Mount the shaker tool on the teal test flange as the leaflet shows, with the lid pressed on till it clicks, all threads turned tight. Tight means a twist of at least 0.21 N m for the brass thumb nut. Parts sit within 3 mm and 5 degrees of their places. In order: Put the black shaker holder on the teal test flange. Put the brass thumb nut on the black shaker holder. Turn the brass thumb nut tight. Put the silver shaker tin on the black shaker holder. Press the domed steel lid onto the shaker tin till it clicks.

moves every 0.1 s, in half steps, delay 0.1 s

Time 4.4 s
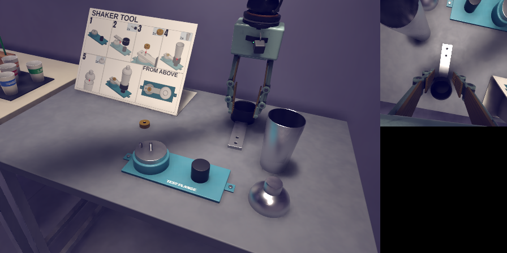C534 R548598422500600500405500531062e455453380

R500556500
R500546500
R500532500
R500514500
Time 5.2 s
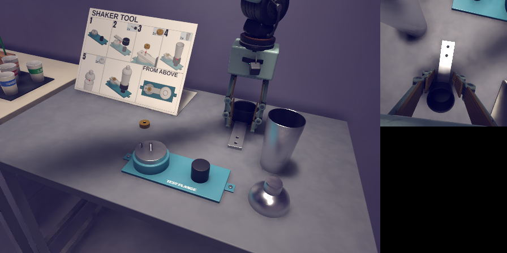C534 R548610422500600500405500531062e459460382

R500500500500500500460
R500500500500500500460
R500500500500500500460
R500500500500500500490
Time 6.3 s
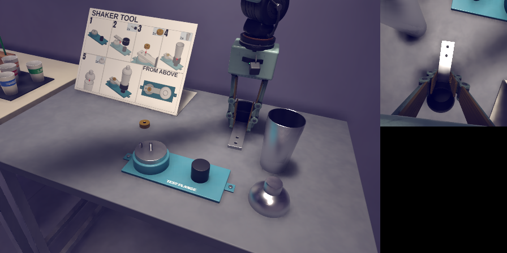C534 R548610422500600500405500531039e459460382

R496458496500510500500
R480442480500526500500
R461442460502542500500
R446450444502552500500
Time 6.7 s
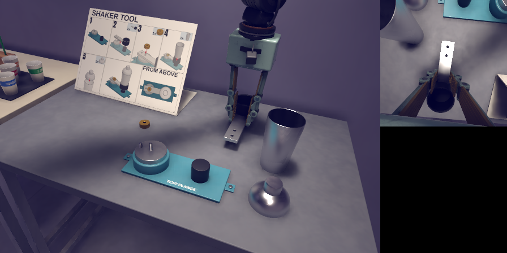C534 R545602419500600500410501544039e456454380

R437454435500558502500
R434462433499560506500
R432464431499562506500
R430470429499562506500
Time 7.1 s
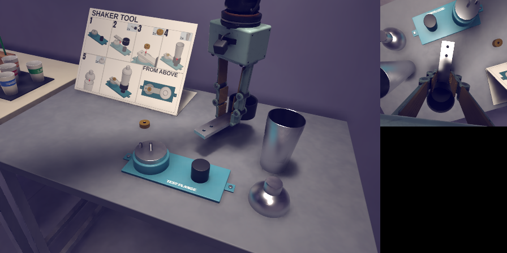C534 R532593406502600501438500578039e446436371

R430472429498560504500
R432476429498560504500
R430480427497560506500
R429486425497560506500
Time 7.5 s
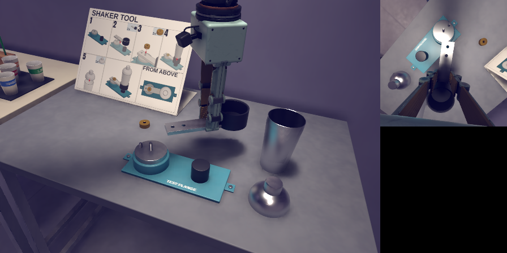C534 R517588390502600501480499598039e437422362

R430490429498558504500
R437498437498554504500
R446506446498546504500
R466516463496534504500
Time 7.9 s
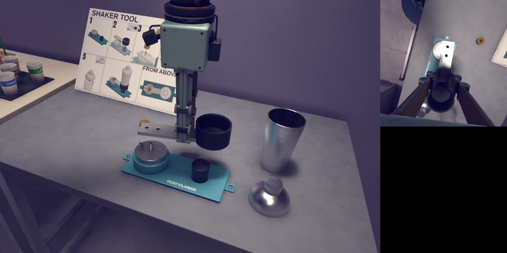C534 R503586376501600502523498597039e429412353

R482518480496522502500
R495514492498510502500
hold
hold
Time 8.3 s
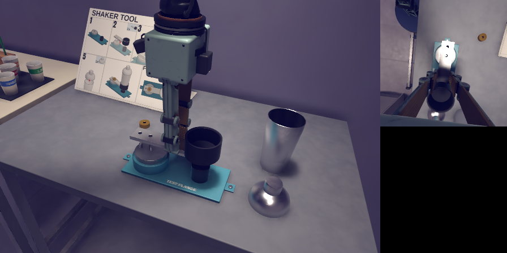C534 R499590371500600501536500593039e429412351

hold
R500508500498500498500
R500518500
R500522502
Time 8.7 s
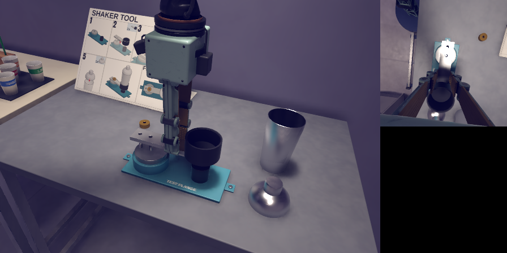C534 R499591371500600500536500593039e430413351

R500520500
R500520500
R500520500
R500516500
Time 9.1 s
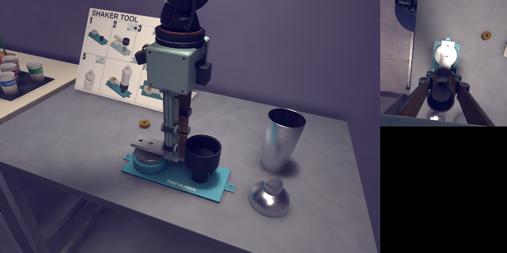C534 R499596372500600500536500593039e433415353

R500512500
R500506500
hold
R500502500
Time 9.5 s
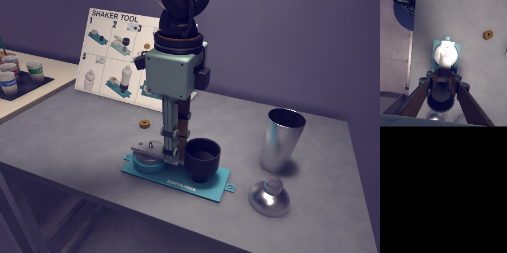C534 R499598372500600500536500593039e434417353

hold
R500504500500500500517
hold
hold
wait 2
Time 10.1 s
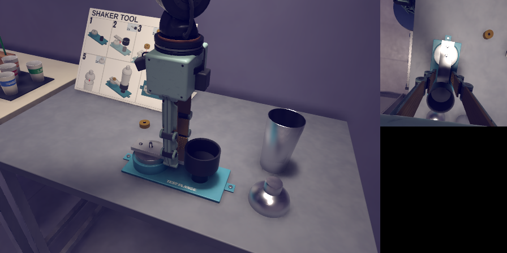C534 R499599372500600500536500593056e434417353

hold
R496478502500492500500
R491456507500480500500
R472446523500454500497
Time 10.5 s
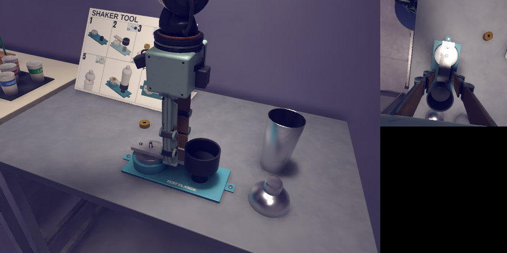C534 R498596372500600500532500595056e433416353

R452454543500430502500
R438464563500414502500
R436472573500406502500
R441484585500402502500
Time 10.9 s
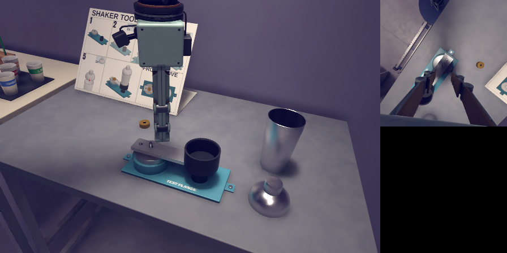C534 R488586382501600500478500598053e422408356

R446492590500402502500
R454504598500402502500
R463512599500402502500
R475528599500402504500
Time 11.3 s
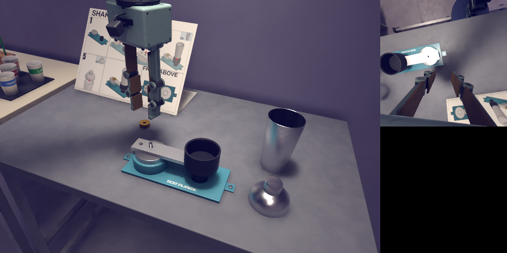C534 R477585402501600499418502557053e414406367

R482542591502406504500
R492556571504416504500
R495560549504428502500
R501550526504448500500
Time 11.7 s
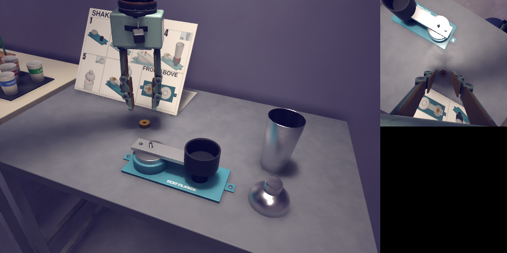C534 R473595419500600498400500493053e416413381

R501536510504468500500
R500516500504486500500
R500506500
R500500500502500500500
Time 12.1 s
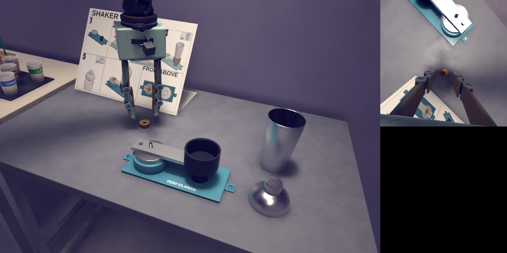C534 R473601421500600499404500472053e420418385

hold
hold
R500522498
R502542498
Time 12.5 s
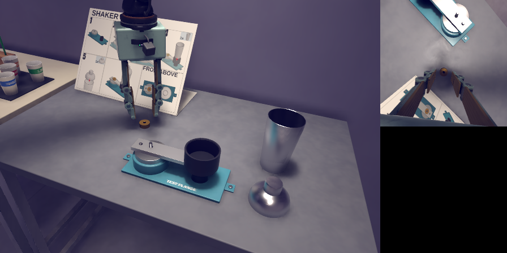C534 R473601421500600500404500472053e420418385

R502544500
R500530500
R500516500
hold
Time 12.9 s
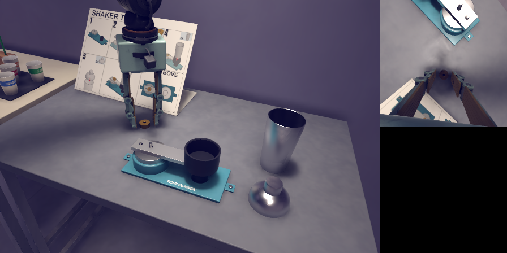C534 R474609421500600500404500472053e424423388

hold
R498498500500500500460
R500500500500500500460
R500500500500500500460
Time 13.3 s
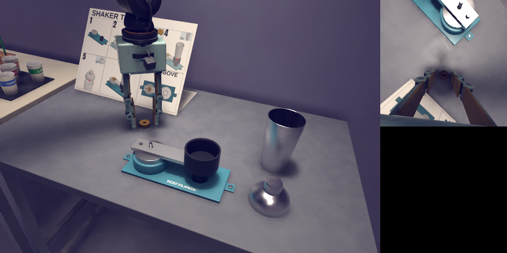C534 R473610421500600500404500472053e425423388

R500500500500500500460
R500500500500500500464
hold
hold
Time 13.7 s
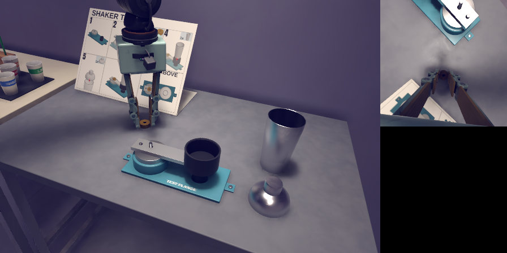C534 R474610421500600500404500472031e425423388

hold
R500480498500496500500
R499458494500488500500
R504444477500468500500
R510448461500450500500
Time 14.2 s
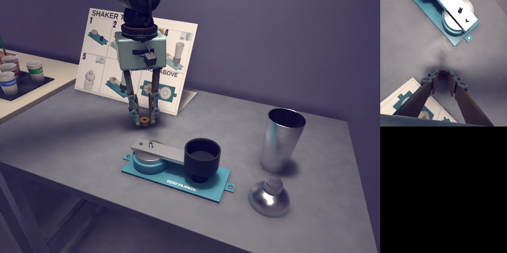C534 R473605420500600500405500468030e422420386

R514454444500442502500
R515460436498440502500
R517468432498440500500
R514472430498440500500
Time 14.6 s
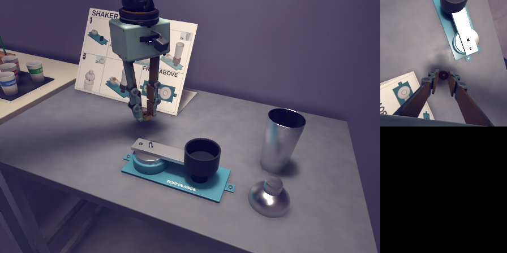C534 R476595410500600501426501432030e419412375

R514474428498438500500
R516478430496440500500
R516484430496440500500
R516488430496442500500
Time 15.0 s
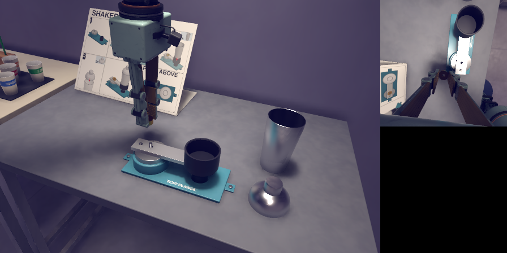C534 R479590394500600501464501407030e419408365

R515494434498446498500
R512498444498454498500
R508506461498466498500
R506510479498478500500
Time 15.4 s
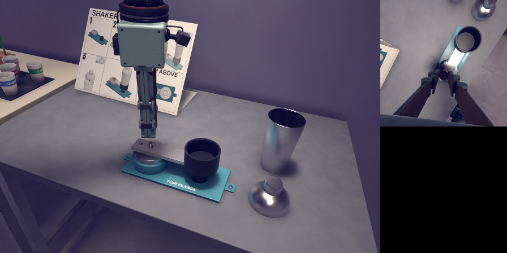C534 R483588380500600501504501400030e420406356

R503508492
R500502498498498500500
R500500500498500498500
hold
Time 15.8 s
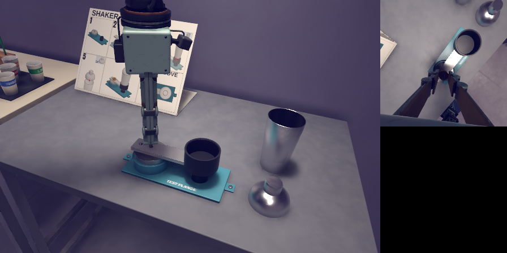C534 R483589377500600501514501401030e421407355

hold
R498506500
R498514500
R498516502
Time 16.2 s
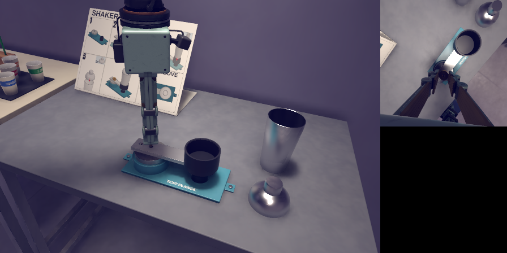C534 R483590377500600500514500401030e421407355

R500516502
R500514500
R500514500
hold
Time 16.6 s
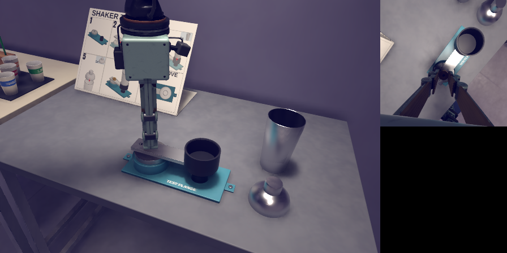C534 R483593377500600500514500401030e423409356

R498504500
hold
hold
R498504500502532502500
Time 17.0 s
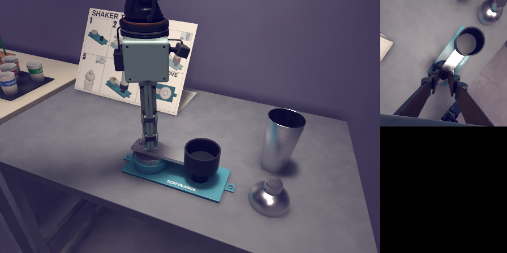C534 R483594377501600499514499401030e424409357

R498504502502566502500
R498504502500580500500
R498504502500580500500
R498504500502580500500
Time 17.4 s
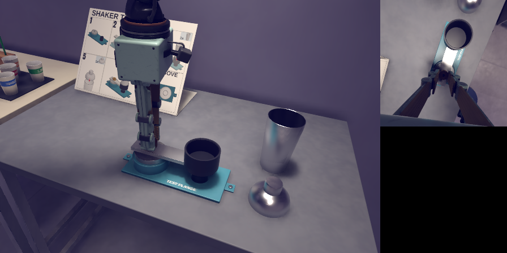C534 R483594377500600499475500403031e424409357

R498504500502582502500
R498504500500582502500
R498504500500580500500
R498504500500580500500
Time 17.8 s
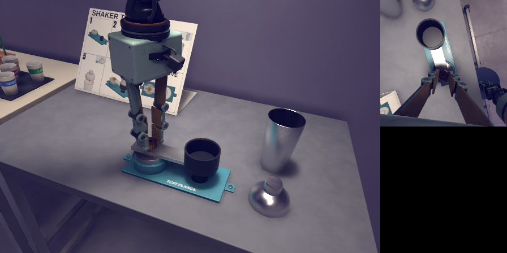C534 R483594377500600500424500435030e424409356

R498504500500580500500
R498502500502580500500
R498502500502580500500
R498502500500582500500
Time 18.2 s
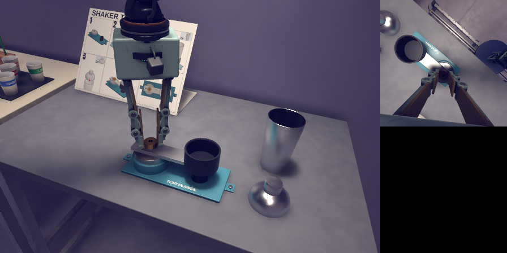C534 R483594377500600500401500488031e424409356

R498502500498580500500
R498502500500580502500
R498502500504580500500
R498502500502580500500
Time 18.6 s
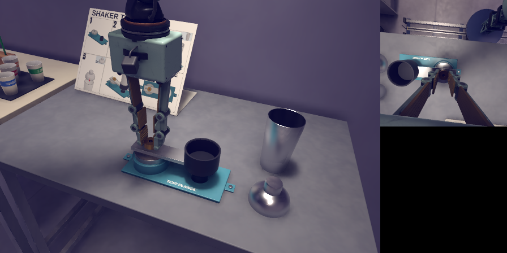C534 R483594377500600499412500547031e424410357

R498502500500580502500
R498502500498580502500
R498502500500580500500
R498502500502578500500
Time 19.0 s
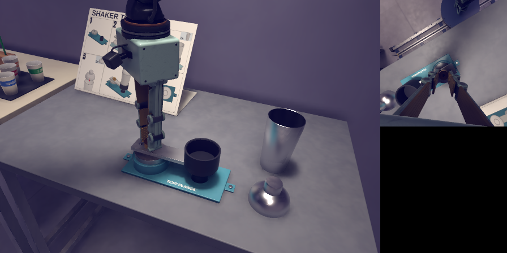C534 R483594377500600499455501589030e424410357

R498502500500578502500
R498502502500580502500
R498502502502580500500
R498502500502580500500
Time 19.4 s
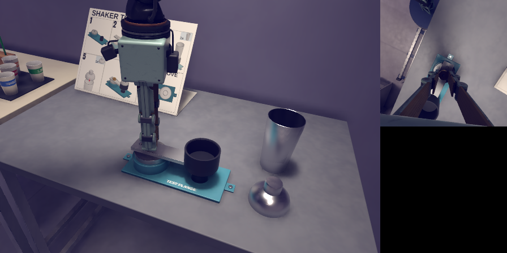C534 R483594377500600500513500599030e424410357

R498502500500578502500
R498502502502578502500
R498502502500580500500
R498502502500580500500
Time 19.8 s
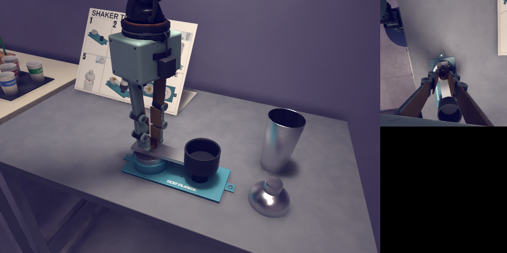C534 R483594377500600500567500575030e424410356

R498502502502580500500
R498502500504580502500
R498500502502580502500
R498500502498580500500
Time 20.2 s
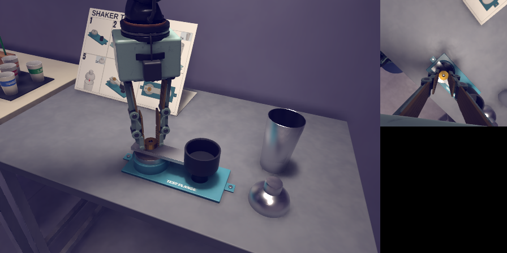C534 R483594377500600500597500523030e424410356

R498500502498578500500
R498500502502578500500
R498500500504580500500
R498500500502580500500
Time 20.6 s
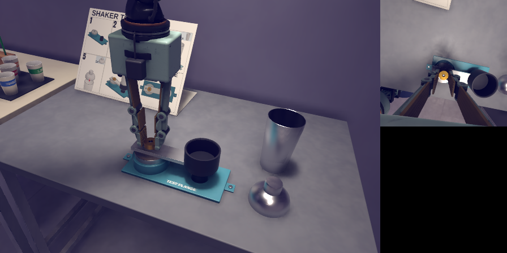C534 R483594377500600499593500464031e424410357

R498500502500578502500
R498500502500572502500
R498500502500546502500
hold
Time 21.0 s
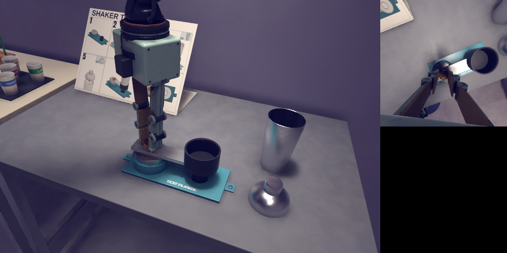C534 R483594377500600500558500418030e424410357

hold
R498500502500500500500
hold
hold
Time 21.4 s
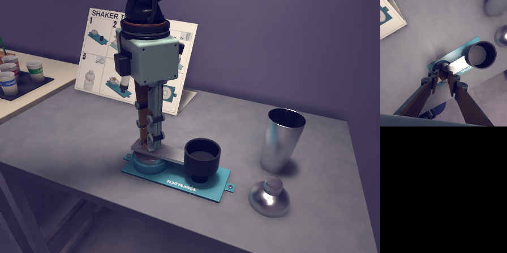C534 R483594377500600500551500414030e424410357

R498500500500498502510
R498500500500498500508
hold
hold
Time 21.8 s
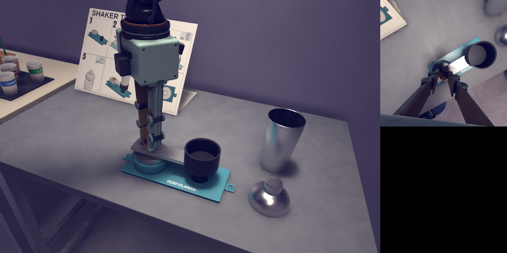C534 R483594377500600500551500414035e424410357

R502500500500494502500
R500500500500466502500
R500500500500436500500
R500500500500422500500
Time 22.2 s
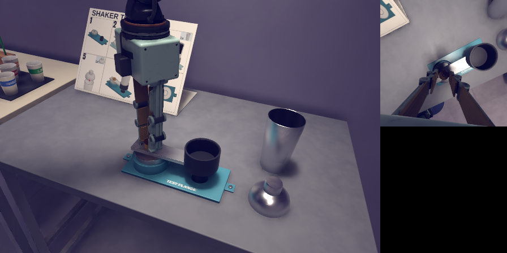C534 R483594377500600500560500420039e424410356

R500500500500420500500
R500502500500420500500
R500500500500422500500
R500500500500422500500
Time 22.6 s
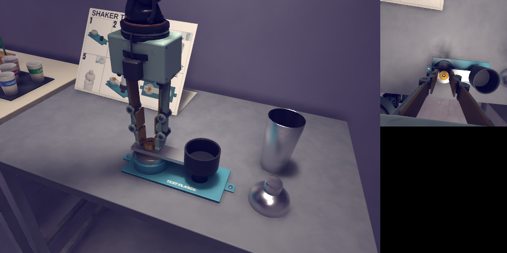C534 R483594377500600500595500468039e424410357

R500500500500420500500
R500500500500420500500
R500500500500422500500
R500500500500422500500
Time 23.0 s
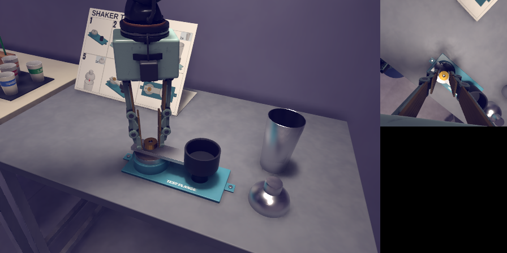C534 R483594377500600500596500528039e424410357

R500500500500420500500
R500500500500420500500
R500500500500422500500
R500500500500422500500
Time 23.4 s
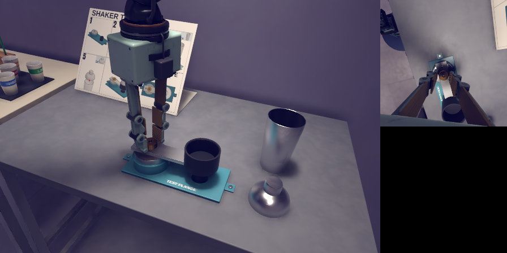C534 R483594377500600500563500577039e424409356

R500500500500422500500
R500500500500420500500
R500500500500420500500
R500500500500422500500
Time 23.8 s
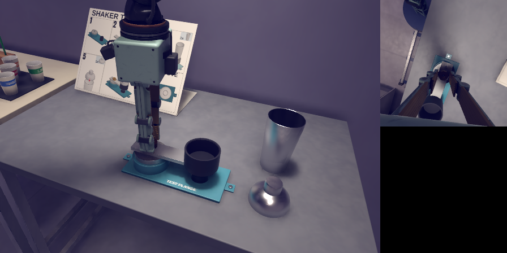C534 R483594377500600500508500600039e424409356

R500500500498422500500
R500500500498420500500
R500500502500420500500
R500500500500422500500
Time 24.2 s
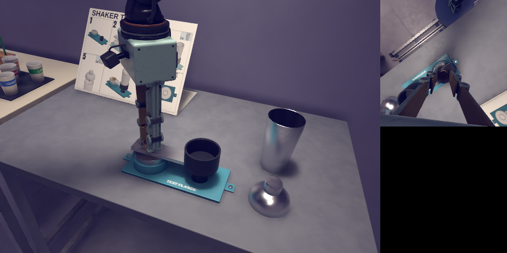C534 R483594377500600500450500587039e424410357

R500500500500422500500
R500500500500422500500
R500500498500420500500
R500500500500420500500
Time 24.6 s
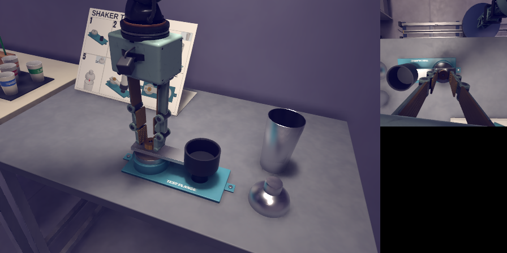C534 R483594378500600500410500544039e424410356

R500500500500422500500
R500500500500422500500
R500500500500420500500
R500500500500420500500
